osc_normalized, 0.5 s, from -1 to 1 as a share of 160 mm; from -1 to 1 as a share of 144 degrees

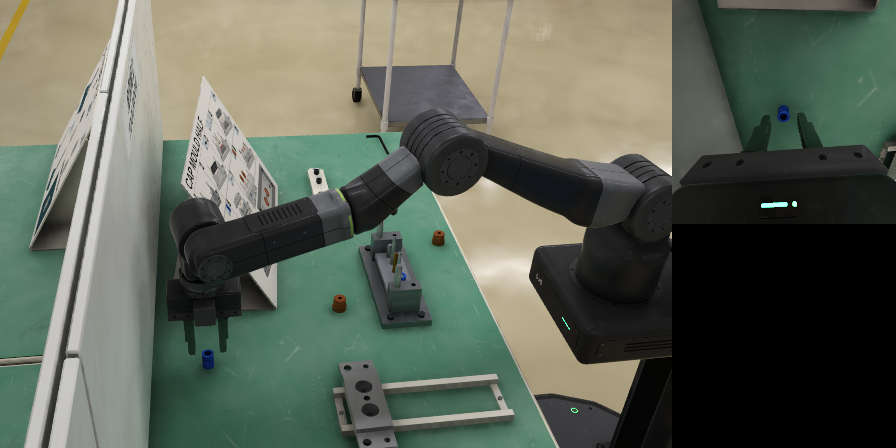R 811 89 48, 0 0 -100, -100 1 0, 38. Base. Camera 797 1026 917, -16 -81 -56, -99 17 4

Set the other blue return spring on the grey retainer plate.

[-0.001, 0.001, -0.144, 0.000, 0.000, 0.000, 0.31, 0.000, 0.000, 0.000]
